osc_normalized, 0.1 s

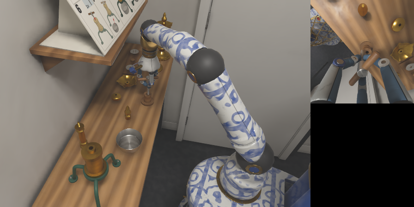R 524 -215 133, 0 -1 -100, 63 -78 1, 5, tips 0 -11 147, 10 6 147, -8 5 146. Base. Camera 209 516 773, 26 -68 -69, -92 -40 5

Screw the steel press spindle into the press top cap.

[-0.041, 0.073, 0.049, 0.008, 0.008, 0.124, 1.00, 0.000, 0.000, 0.000, 0.000, 0.000, 0.000, 0.000, 0.000, 0.000, 0.000, 0.000, 0.000]
